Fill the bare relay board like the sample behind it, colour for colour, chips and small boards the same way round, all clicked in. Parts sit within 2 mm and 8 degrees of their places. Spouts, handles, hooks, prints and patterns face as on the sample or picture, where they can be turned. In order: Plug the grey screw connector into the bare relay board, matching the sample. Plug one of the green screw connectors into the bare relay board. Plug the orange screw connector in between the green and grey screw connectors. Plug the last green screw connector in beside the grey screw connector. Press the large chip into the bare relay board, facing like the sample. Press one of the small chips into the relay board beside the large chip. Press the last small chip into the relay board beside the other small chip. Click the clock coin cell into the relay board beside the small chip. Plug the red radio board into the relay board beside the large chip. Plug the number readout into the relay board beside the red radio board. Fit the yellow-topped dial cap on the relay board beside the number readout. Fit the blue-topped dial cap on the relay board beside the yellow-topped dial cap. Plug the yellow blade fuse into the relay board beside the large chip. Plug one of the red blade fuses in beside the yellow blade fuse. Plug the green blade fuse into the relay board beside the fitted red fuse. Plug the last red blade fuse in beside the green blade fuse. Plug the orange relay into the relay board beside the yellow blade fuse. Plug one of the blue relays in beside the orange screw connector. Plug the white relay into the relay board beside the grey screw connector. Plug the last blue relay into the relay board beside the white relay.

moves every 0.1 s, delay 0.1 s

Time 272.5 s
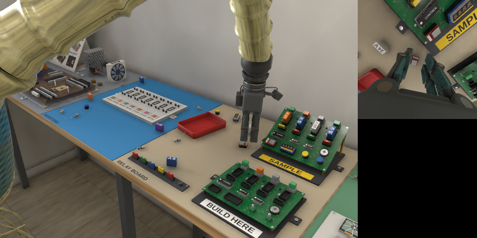C527 R555626466500600500476500403033e514489385

R497502502
R495505502
R493508503
R493511503
R494513502
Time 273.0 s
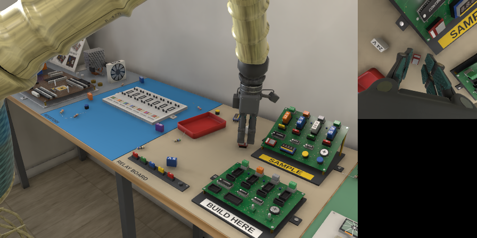C527 R552630467500600500476500403033e514490388

R497512501
R499508501
R500505501
hold
hold
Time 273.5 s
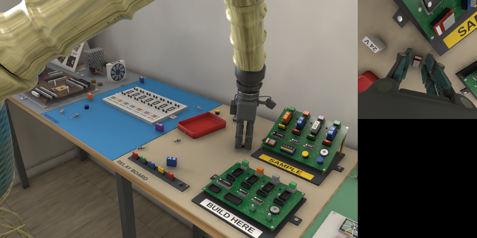C527 R551634467500600500476500403033e514492390

R499500500500500500478
hold
hold
hold
hold
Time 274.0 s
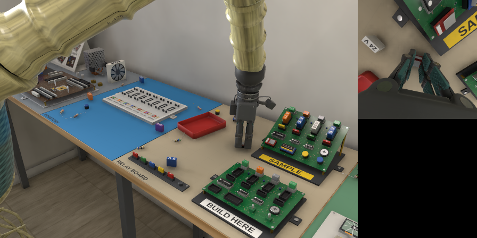C527 R551634467500600500476500403019e514492390

hold
R500498500
R500496500
R499489500
R499482500
R499474500500499500500e495489487
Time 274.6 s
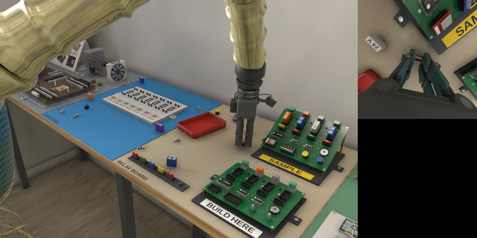C527 R551628467501600500476500403019e513489389

R499469498500498500500
R497470494500493501500
R495474490500487501500
R492483485500481500500
R490490480500475500500e502498468
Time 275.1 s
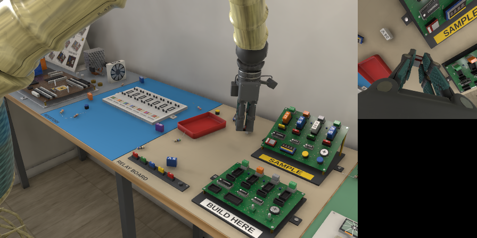C527 R548615462500600500501500400019e510483377

R488496476499470500500e504503464
R488499475499468500500e504506464
R487499475500468500500e503506464
R487499475500468500500e502507464
R487499474499467500500e501508465
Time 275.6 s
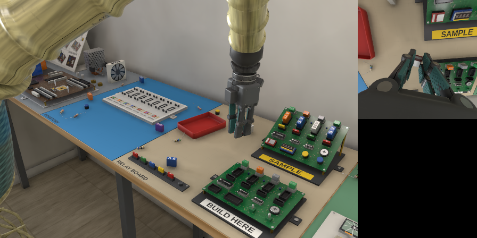C527 R541614448501600501558500419019e512486357

R487499474499467500500e500509465
R487499475499468500500e500510465
R487500475499468500500
R487501474499467500500
R487500475500467501500e497513464
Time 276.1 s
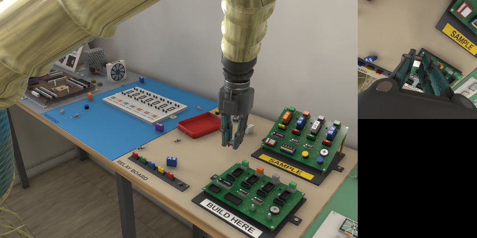C527 R534614434500600500595500469019e511491337

R487501475500468501500e497515464
R488502474499468500500e496515465
R488502475499467500500e495515467
R487502476499467500500e495517467
R487503475499468500500e494517468
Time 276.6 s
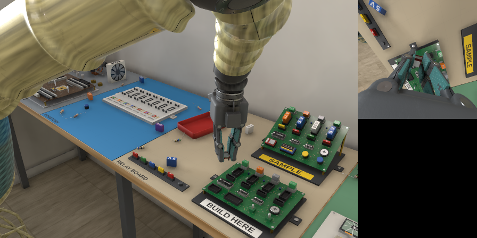C527 R527615420500600500595500530019e508500318

R487504475500469500500
R488506477500471500500
R490508481499475500500
R493511487499481500500e498514485
R495514491499488500500
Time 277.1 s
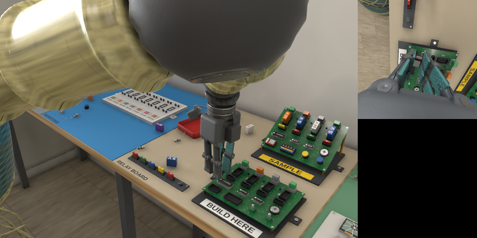C527 R522620409500600500572500570019e505509303

R497513495500494500500
R498510499500497500500
R499506500
R500502500
R500500500
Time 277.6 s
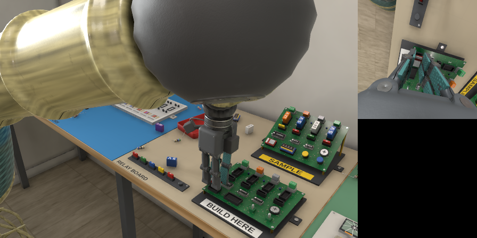C527 R522624408500600500569500573019e506511303

hold
hold
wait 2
R499502501
R499504501
R500503501500501500500
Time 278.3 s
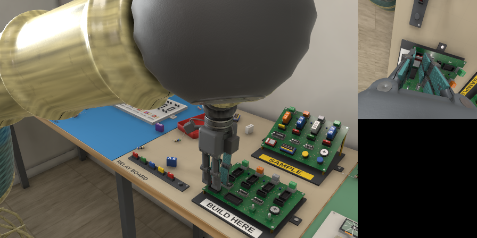C527 R521625409500600500569500572019e506510304

R500502500
R500503500
R500503500
R500502501
R501501501
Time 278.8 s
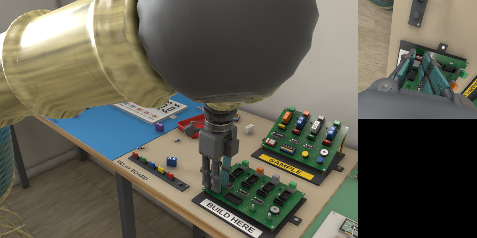C527 R522627409500600500570500572019e507511305

R500501501
R498501502
R498501500e500504498
R499502498
R499503499500499500500
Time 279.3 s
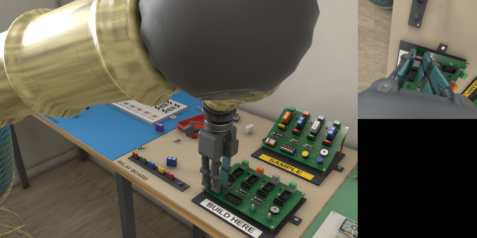C527 R521627409500600500570500572019e507512304

R500503500500498500500
R500502501500498500500
hold
hold
R500507500500501500500
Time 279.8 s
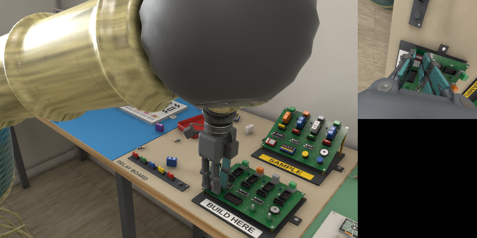C527 R521628409500600500568500574019e507512304

R500513500500502500500
R500515500
hold
R500508500500501500500
R500502500
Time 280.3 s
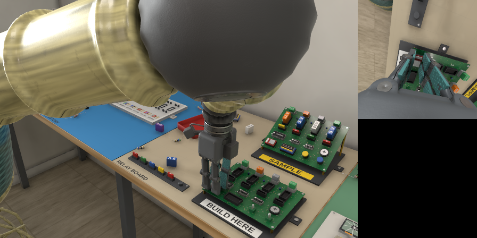C527 R521628409500600500569500572019e507511305

R500499500
R500497500e499502497
R500496500
hold
hold
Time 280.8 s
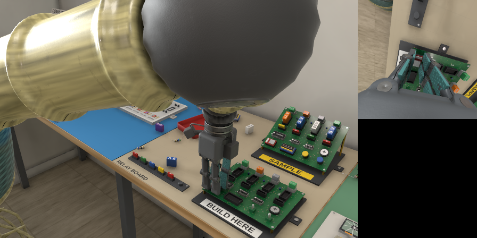C527 R521628409499600500569500572019e507512305

R499499500500500500500
hold
hold
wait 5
R499499500500500500510
R499499500500500500505
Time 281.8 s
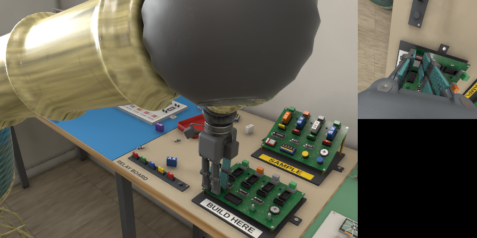C527 R521628409499600500569500573019e507511305

hold
hold
hold
R500497500
R500492501500501499500
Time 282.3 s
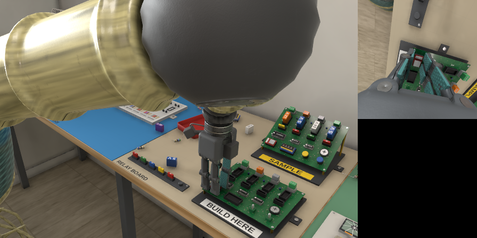C527 R521628408499600500569500573024e507511305

R500486502
R501481505500502500500
R503479513500504500500
R507479523500507500511e505483521
R510484536500511500500e511480538
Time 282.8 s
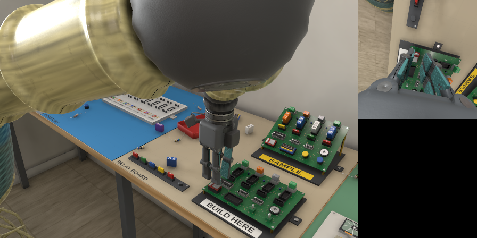C527 R523619412500600500572500569024e506505309

R513491545500514500500e514476552
R515495552500515500500e515480559
R515497554500516500500
R515499554501516500500
R516501554501516500500e511493558
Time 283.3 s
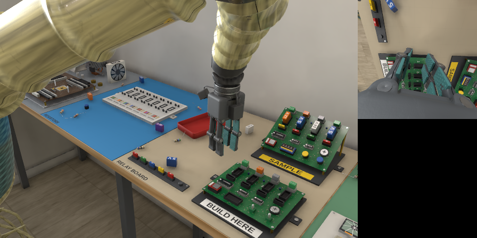C527 R532615441500600499590501544035e514495341

R516502554501517500500e509498556
R517504554501517500500e507501556
R517504554501516499500e505503555
R516504554501516499500e503505554
R516504554501517499500e501507553
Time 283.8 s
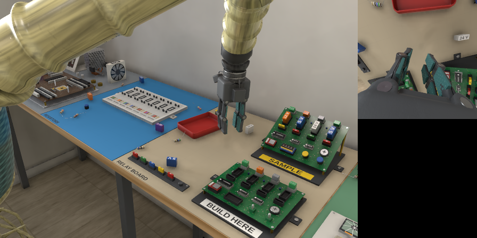C527 R540616468500600499598501517035e518495372

R517504554501517499500e500510553
R517505554501517500500
R516506553501516500500
R517507552501516499500
R516508550500516499500e495521548
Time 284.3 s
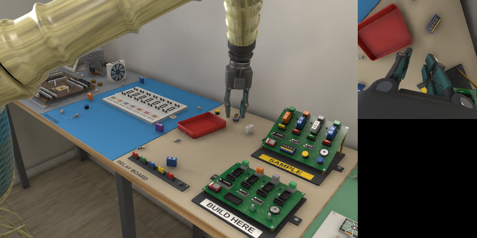C527 R550620500499600500599501483035e517503402

R514510545500514499500
R512512536501512499500
R509511523501508499500
R506508512501504499500
R503505504
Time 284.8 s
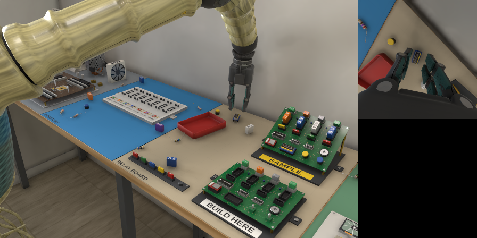C527 R555625517499600500594501465035e514513419

R501503501
hold
hold
hold
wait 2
R499500499
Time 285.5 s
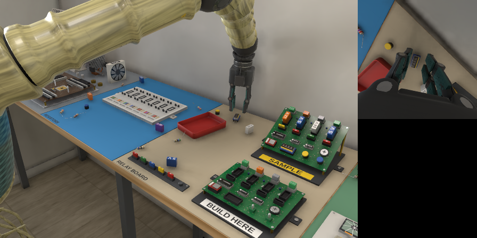C527 R556626517500600500594500465035e514513419

R498501497
R497504495500501500500
R496506493
R496509494
R497512495
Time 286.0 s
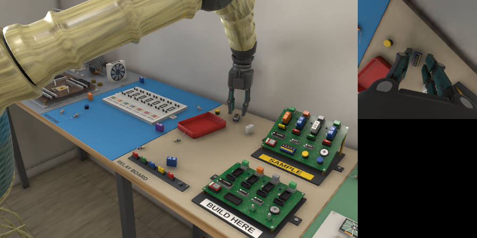C527 R554630514500600501593500464035e515513418

R498512497e503507499
R500509499e502506500
R500506500e501504501
Re501503500
hold
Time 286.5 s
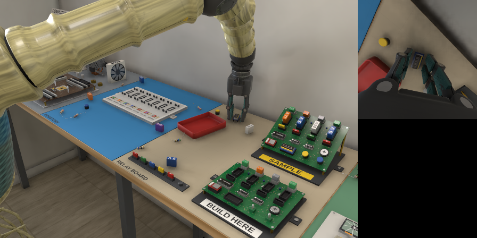C527 R554634514500600500593500464035e516515418

hold
R500500500500500500478
hold
hold
R499499500
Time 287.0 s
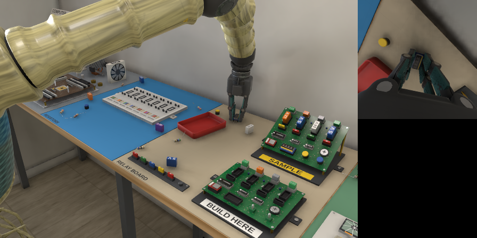C527 R554634514500600500593500464021e516515418

hold
hold
R500500500500500500490
hold
hold
hold
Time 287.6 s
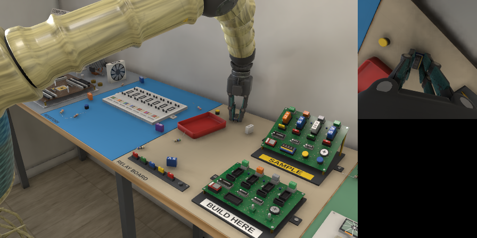C527 R554634514500600500593500464021e516515418

hold
R500498500
R500495500
R499487499
R499480497500501500500
R498474491500505500500
R496473482499509500500
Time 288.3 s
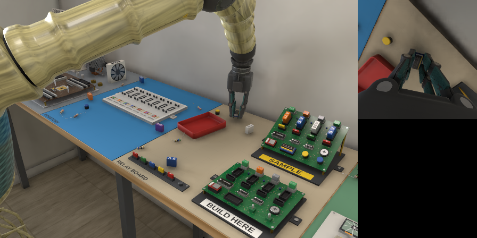C527 R554627513500600501593500462021e515509415

R494477469499515500500e498471473
R492483459500520500500e498470466
R491488451500524500500e496468463
R490491446499526501500
R490492445499527501500
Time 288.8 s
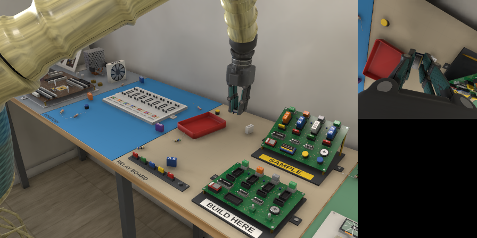C527 R550617492501600501574500432021e512492397

R490492445499527501500
R489492445500527500500e488471465
R489492445500527500500
R490493444499527501500
R490494445499527501500
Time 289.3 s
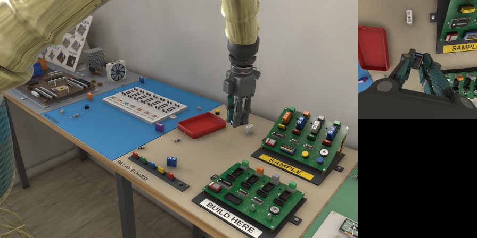C527 R544613462501600501531501405021e505475378

R490497445499527500500e482476473
R490499445499527500500e483479475
R490502444499527501500e482480478
R490504445499527501500e482481482
R490505445499527500500e482483485
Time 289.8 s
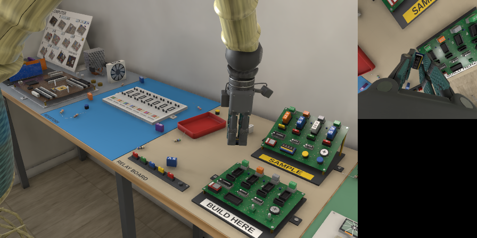C527 R538613432500600501480501402021e495464364

R490506445499527500500e483484488
R490508448499525500500e486487490
R492510453499523500500e490490494
R494513464499518500500e495496500
R496515475499512500500e501500505
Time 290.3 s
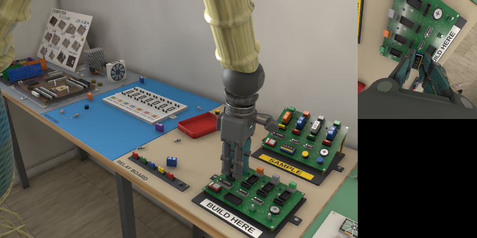C527 R532619403500600501436501423021e489458358

R497515487499507500500e505504508
R499512495
R499508499
R499504500
hold
